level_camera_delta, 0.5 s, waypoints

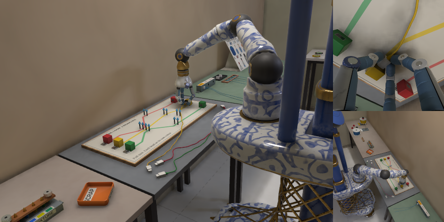R 66 510 1390, 1 100 -3, -93 2 36, 14, tips 0 -19 146, 9 8 145, -8 10 143. Base. Camera 547, -2 37 93, 100 6 0

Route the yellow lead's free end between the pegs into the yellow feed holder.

R500490499500496500511t500497500i509503501m492501502
